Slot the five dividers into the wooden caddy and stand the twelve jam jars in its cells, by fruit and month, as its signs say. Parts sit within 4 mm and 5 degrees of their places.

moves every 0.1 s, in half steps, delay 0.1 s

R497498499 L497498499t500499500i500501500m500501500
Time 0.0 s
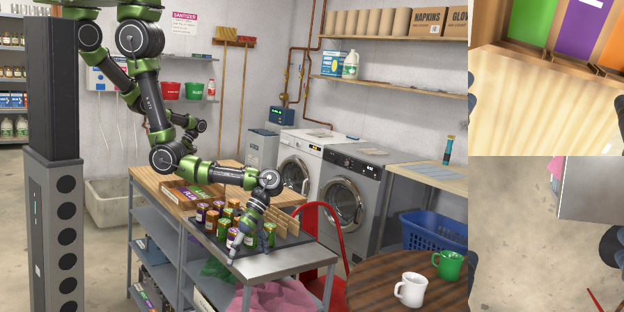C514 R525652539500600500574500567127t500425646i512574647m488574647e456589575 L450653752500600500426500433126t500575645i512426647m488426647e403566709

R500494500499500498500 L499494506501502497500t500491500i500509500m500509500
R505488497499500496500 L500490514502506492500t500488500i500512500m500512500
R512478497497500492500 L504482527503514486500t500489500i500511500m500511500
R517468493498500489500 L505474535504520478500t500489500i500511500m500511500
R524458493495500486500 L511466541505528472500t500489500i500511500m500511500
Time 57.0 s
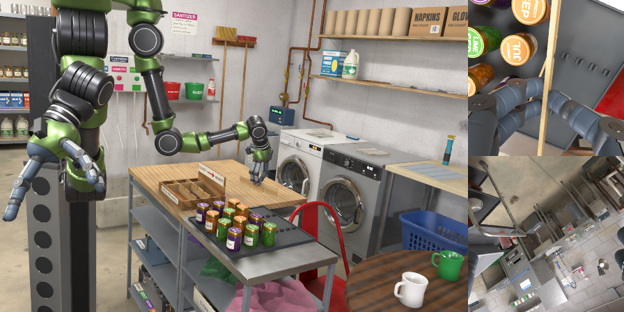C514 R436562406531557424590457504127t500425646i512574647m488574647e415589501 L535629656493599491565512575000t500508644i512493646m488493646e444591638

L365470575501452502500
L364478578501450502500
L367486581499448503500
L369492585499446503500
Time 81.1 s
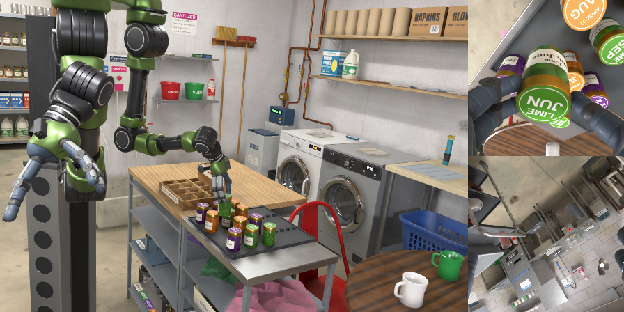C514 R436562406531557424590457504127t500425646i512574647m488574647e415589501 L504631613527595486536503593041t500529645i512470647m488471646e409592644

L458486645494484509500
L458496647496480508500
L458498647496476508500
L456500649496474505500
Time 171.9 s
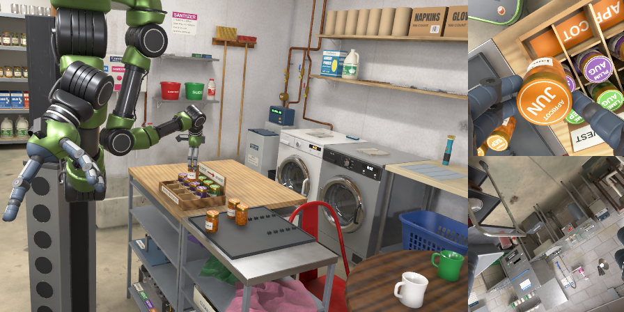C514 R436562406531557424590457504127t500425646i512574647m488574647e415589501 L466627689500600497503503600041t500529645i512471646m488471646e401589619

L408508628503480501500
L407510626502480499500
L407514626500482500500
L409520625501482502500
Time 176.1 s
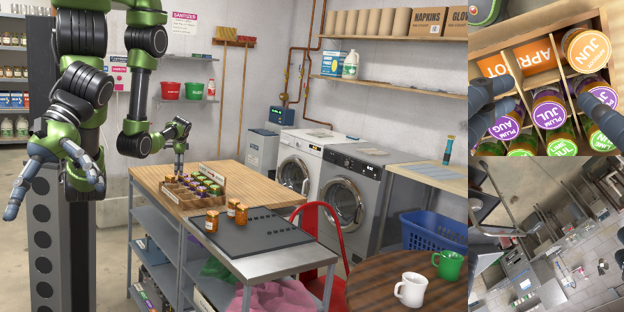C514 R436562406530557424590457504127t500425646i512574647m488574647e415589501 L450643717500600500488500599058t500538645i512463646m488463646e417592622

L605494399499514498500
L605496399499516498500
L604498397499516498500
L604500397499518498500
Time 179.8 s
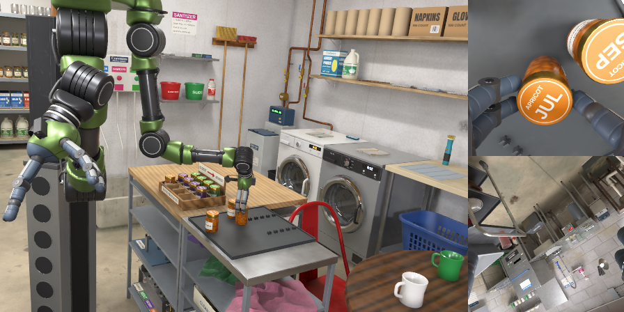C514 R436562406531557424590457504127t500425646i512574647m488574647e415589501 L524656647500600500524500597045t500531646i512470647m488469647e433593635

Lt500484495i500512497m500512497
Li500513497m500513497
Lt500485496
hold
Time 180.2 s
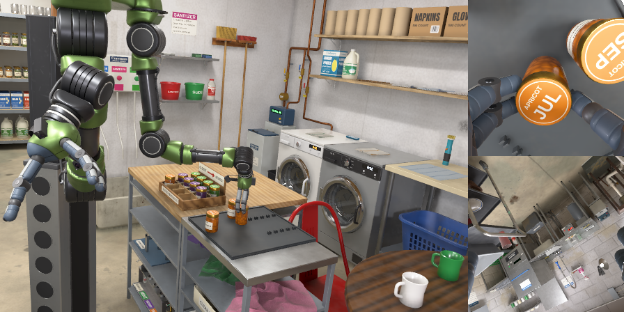C514 R436562406531557424590457504127t500425646i512574647m488574647e415589501 L524656647500600500524500597042t500529645i512470646m488470647e433593635

hold
L498482501
L498462501
L498430501
L497406502
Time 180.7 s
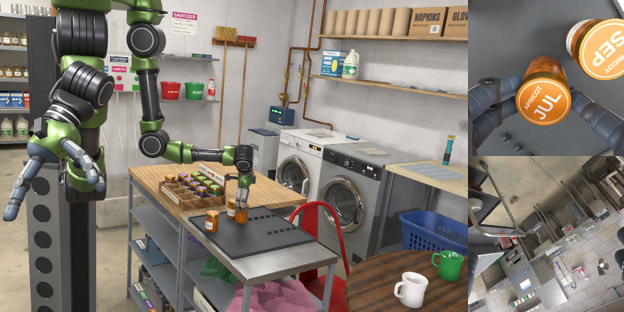C514 R436562406531557424590457504127t500425646i512574647m488574647e415589501 L524653647500600500524500597042t500529645i512470646m488470647e433593635

L493384505
L483380514
L457406539498498501500
L424442566498496501500
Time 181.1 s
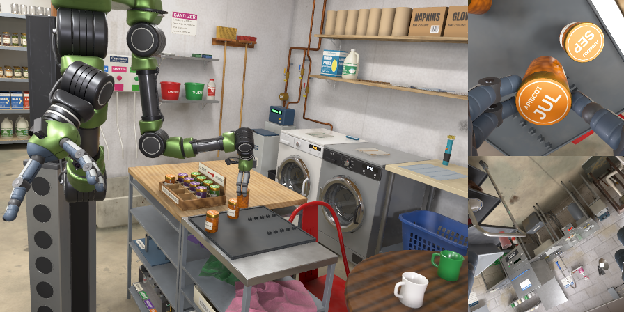C514 R436562406531557424590457504127t500425646i512574647m488574647e415589501 L523636648501600500524499597042t500529645i512470646m488470647e433593635

L400474588498494501500
L391488596500492500500
L388494598500492500500
L387496597500490500500
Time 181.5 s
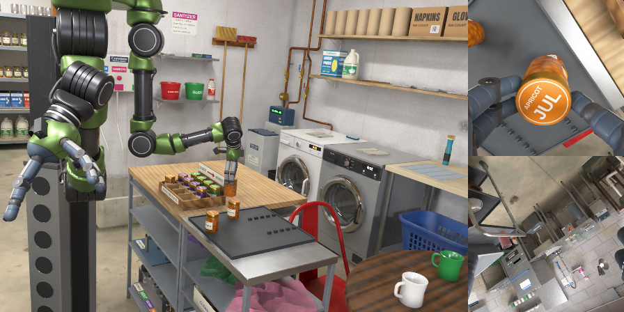C514 R436562406531557424590457504127t500425646i512574647m488574647e415589501 L508631661501600499520501598042t500529645i512470646m488470647e422593636

L387496597500490500500
L388498595500490500500
L388498595501490502500
L387498597501490502500
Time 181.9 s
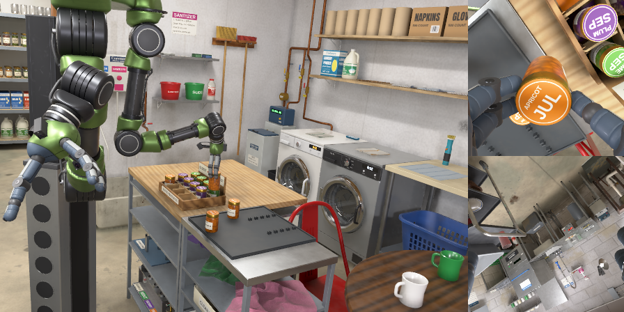C514 R436562406531557424590457504127t500425646i512574647m488574647e415589501 L490630676501600498515501599042t500529645i512470646m488470647e409592631

L387498597501490502500
L388498598500490500500
L388500598500490500500
L388500598500492500500
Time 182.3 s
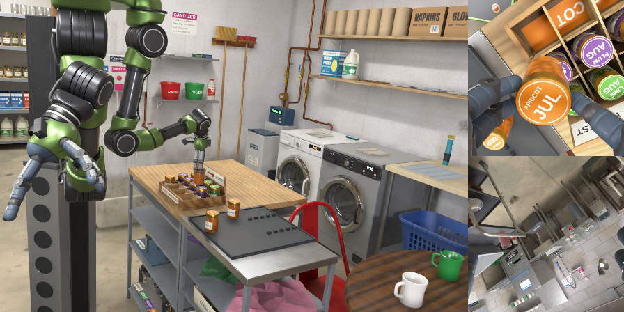C514 R436562406531557424590457504127t500425646i512574647m488574647e415589501 L472630691501600498510502600042t500529645i512470646m488470647e405591622

L388502598501492502500
L389504597501492502500
L402512586
L418520571501494502500
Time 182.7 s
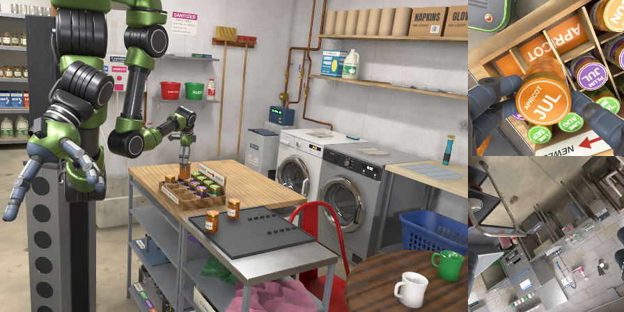C514 R436562406531557424590457504127t500425646i512574647m488574647e415589501 L455631706501600498505502600042t500529645i512470646m488470647e411591617

L446524549
L467524530
L485518513
L493510505500500500500
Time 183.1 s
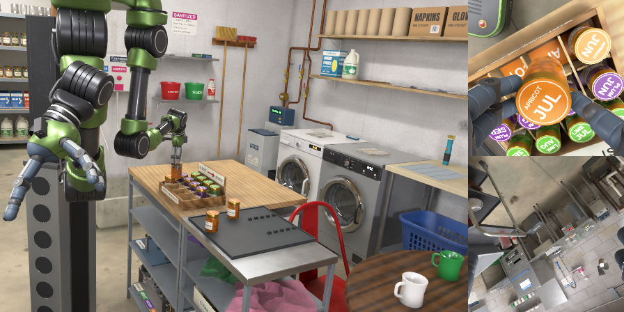C514 R436562406531557424590457504127t500425646i512574647m488574647e415589501 L446635714500600498503502600042t500529645i512470646m488470647e416591618

hold
hold
hold
L499526503
L499554503
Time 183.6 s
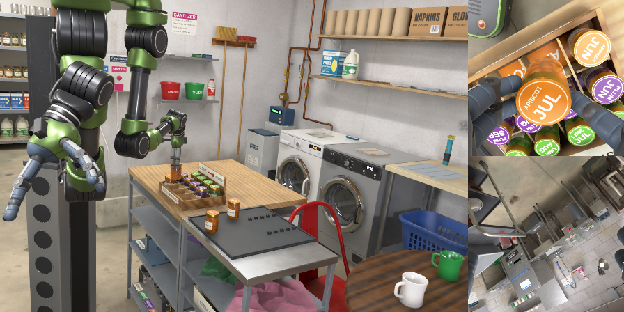C514 R436562406531557424590457504127t500425646i512574647m488574647e415589501 L445636714500600498503502600042t500529645i512470646m488470647e416591618

L499582503
L498592501t500486497
L498584501
L498568501
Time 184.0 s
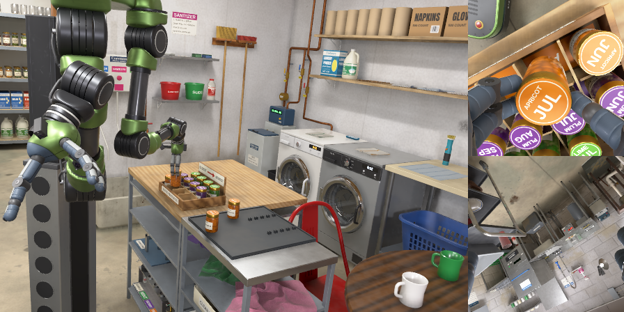C514 R436562406531557424590457504127t500425646i512574647m488574647e415589501 L446646715500600497503503600042t500529645i512470646m488470647e416591617

L498544501
L498528501
L498514501
L498508501t500489498i500510498m500510498
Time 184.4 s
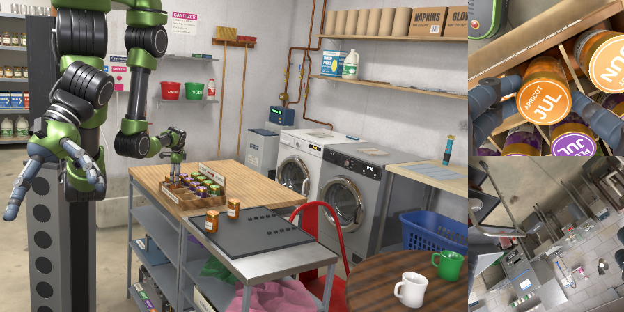C514 R436562406531557424590457504127t500425646i512574647m488574647e415589501 L446655715500600498503502600042t500529645i512470646m488471647e416591618

Lt500496499i500503499m500503499
Lt500501500i500499500m500499500
Lt500502500i500498500m500498500
Lt500503500i500497500m500497500
Lt500503500i500497500m500497500
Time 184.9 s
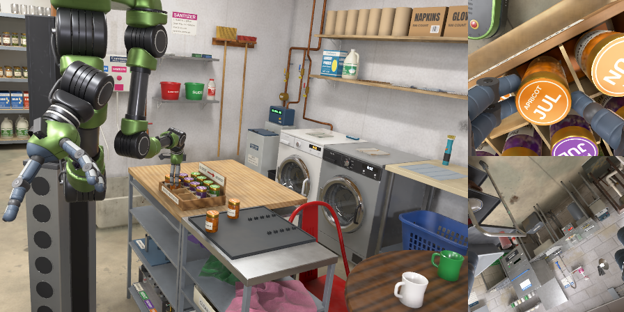C514 R436562406531557424590457504127t500425646i512574647m488574647e415589501 L446656714500600498503502600045t500531645i512468646m488469647e416591618

Lt500503500
Li500499500
Lt500502500
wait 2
L498484501
L502466499t500503500i500497500m500497500
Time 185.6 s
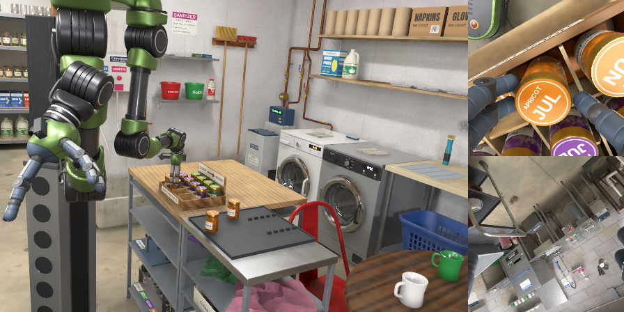C514 R436562406531557424590457504127t500425646i512574647m488574647e415589501 L446656715500600498503502600052t500535645i512466646m488466647e416591618

L514446485500502500500
L531436467500506500500
L554442441500510500500
L573454419500514500500
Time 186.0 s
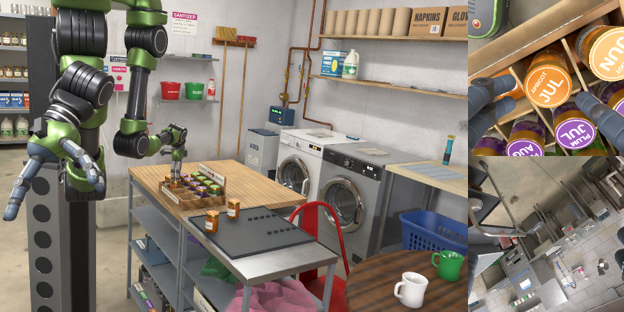C514 R436562406531557424590457504127t500425646i512574647m488574647e415589501 L447650713500600498504502600056t500537645i512464646m488464647e415591616

L587470404500516500500
L590480398499518498500
L590488395499518498500
L587492393499520498500
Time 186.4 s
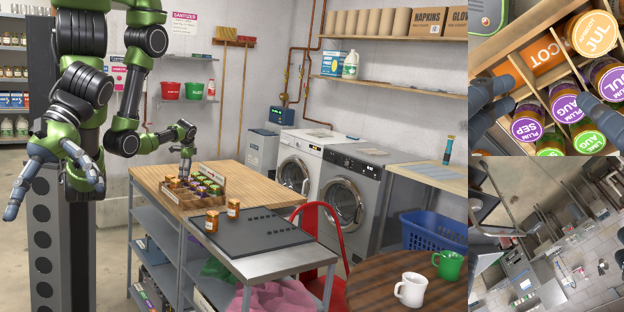C514 R436562406530557424590457504127t500425646i512574647m488574647e415589501 L460643699499600499512501599057t500537645i512463646m488463647e406589614

L583496388499520498500
L578498384499522498500
L570500379499522498500
L563502375499522498500
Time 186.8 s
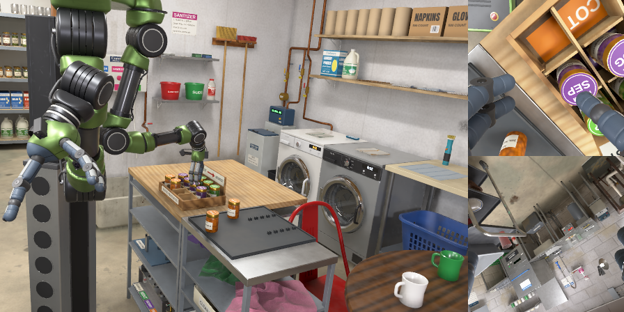C514 R436562406531557424590457504127t500425646i512574647m488574647e415589501 L474642681500600499523501597057t500537645i512463646m488463647e397588620

L555502371500522500500
L547504366500520500500
L541504365500520500500
L537506363499518498500
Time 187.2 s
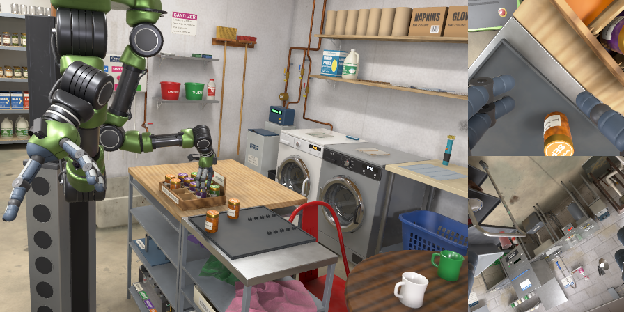C514 R436562406531557424590457504127t500425646i512574647m488574647e415589501 L484642661499600500535500594057t500537645i512463646m488463647e393588631

L536508364497518499500
L534512365497516499500
L532516379497514499500
L526518400497510499500
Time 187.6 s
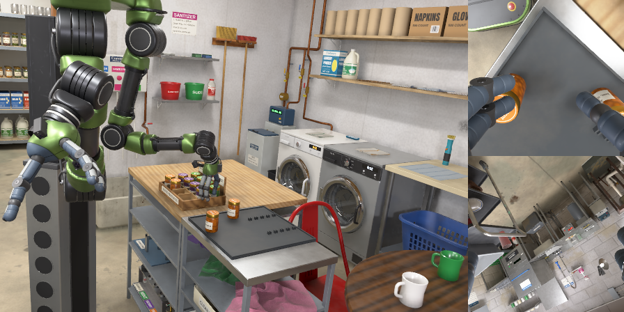C514 R436562406531557424590457504127t500425646i512574647m488574647e415589501 L490643640500600501544499590057t500537645i512463646m488463647e398590641

L519520429498508501500
L511518456
L504512478
hold
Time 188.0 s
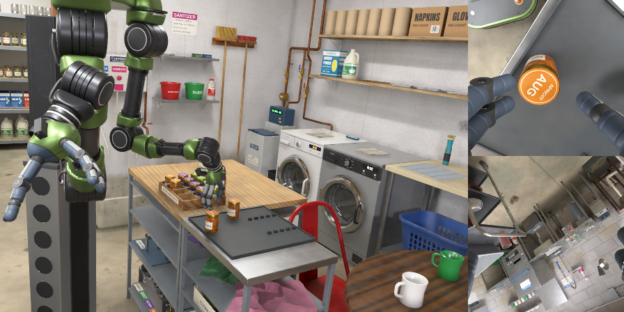C514 R436562406530557424590457504127t500425646i512574647m488574647e415589501 L494646626500600501548500588057t500537645i512463646m488463647e406592643

hold
hold
hold
L499516503
L499532503
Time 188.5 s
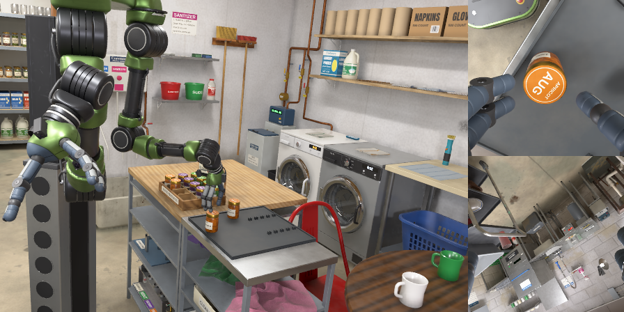C514 R436562406531557424590457504127t500425646i512574647m488574647e415589501 L494647624500600500549500587057t500537645i512463646m488463647e406592643

L499544503
L499544503499500498500t500498500i500503500m500503500
L497536502t500496500
L497524502t500498500
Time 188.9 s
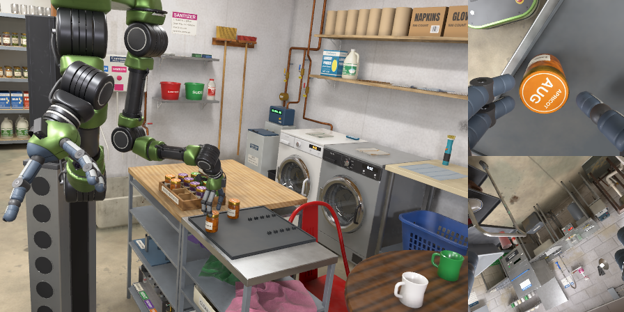C514 R436562406531557424590457504127t500425646i512574647m488574647e415589501 L494653625500600500548500587057t500537645i512463646m488464647e407592642

L497512502t500495500i500504500m500504500
Lt500500501i500501500m500501500
Lt500501500
Lt500497500i500504500m500504500
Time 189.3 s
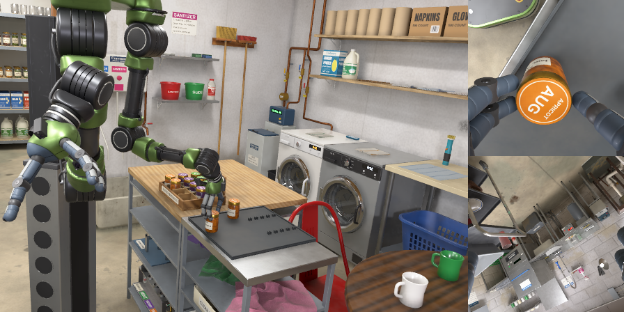C514 R436562406531557424590457504127t500425646i512574647m488574647e415589501 L494656625500600500548500587049t500533645i512467646m488467647e407592643

Lt500495500i500505500m500505500
Lm500505500
Lt500495500i500499500m500505500
Lt500497499i500503499m500503499
Lt500491497i500507498m500507498
Lt500486496i500513498m500512497
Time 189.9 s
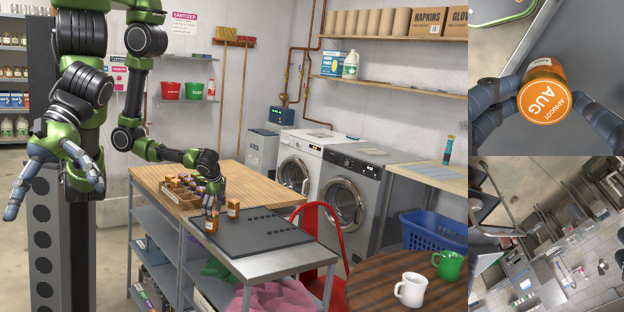C514 R436562406531557424590457504127t500425646i512574647m488574647e415589501 L494656625500600500549500587044t500530646i512470646m488470647e407592643

Lt500485496i500512498
Li500512498m500513497
Lt500485496
hold
hold
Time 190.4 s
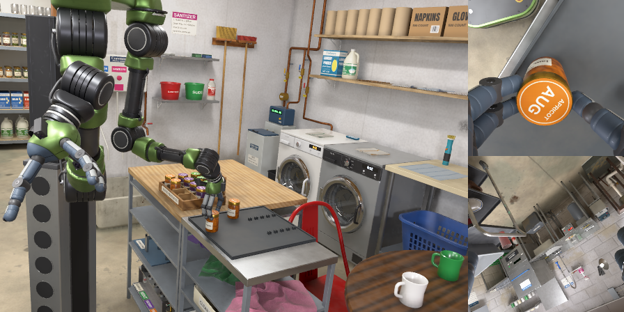C514 R436562406531557424590457504127t500425646i512574647m488574647e415589501 L494656625500600500549500587041t500529645i512471646m488471646e407592643

L498482501
L499464503
L503436512
L506416530
L506408562500496500500
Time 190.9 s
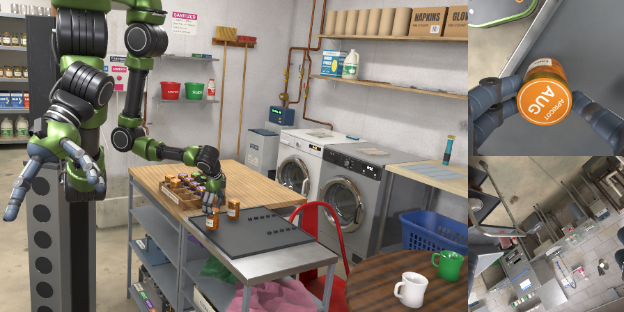C514 R436562406531557424590457504127t500425646i512574647m488574647e415589501 L495652625500600500549500587041t500529645i512471646m488471647e406592643

L503414593500492500500
L496432619500486500500
L491450632500484500500
L484468639500486500500
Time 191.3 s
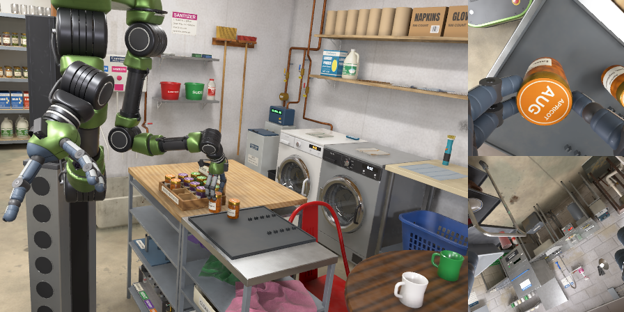C514 R436562406531557424590457504127t500425646i512574647m488574647e415589501 L495638637500600499545501589041t500529645i512471646m488471647e404591640

L473478642501488502500
L459486639501488502500
L444490635500490500500
L429496626500490500500
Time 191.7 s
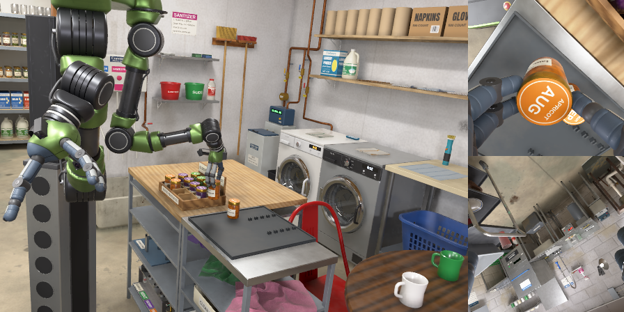C514 R436562406531557424590457504127t500425646i512574647m488574647e415589501 L492634659499600498539502592041t500529645i512471646m488471647e401591633

L414498619500490500500
L403500610502486499500
L393502602502484499500
L389502597503480501500
